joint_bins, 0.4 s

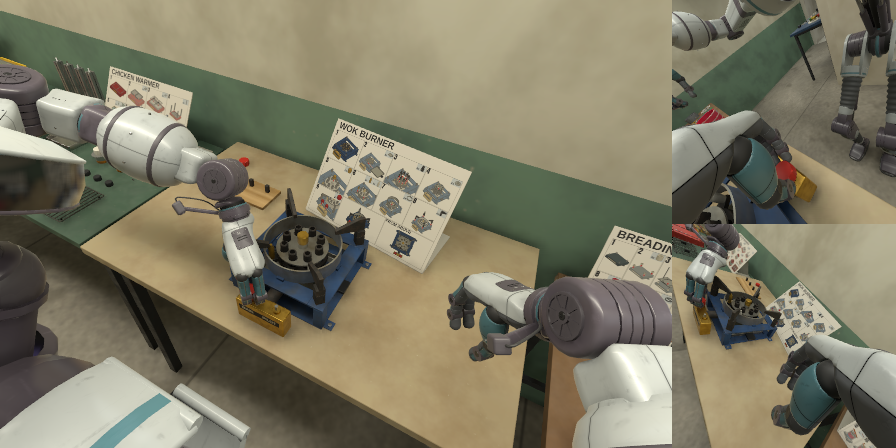R joints 137 101 -94 129 100 -65 -7, 503 -428 241, -1 -1 -100, 82 58 -1, 36, tips 21 30 153, 34 86 154, 9 87 154. L joints 125 46 -106 126 115 -52 -53, 473 22 97, 0 0 -100, 50 87 0, 28, tips 21 -33 153, 33 -80 154, 9 -82 154. Torso joints 391. Base. Camera 102 -351 768, 67 30 -68, 46 -88 6

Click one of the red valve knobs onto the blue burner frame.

128 128 128 128 128 128 128 78 128 128 128 128 128 128 128 128 128 125 127 127 127 125 129 127 28 128 128 128 128 128 128 128 128 128 128 128 128 128
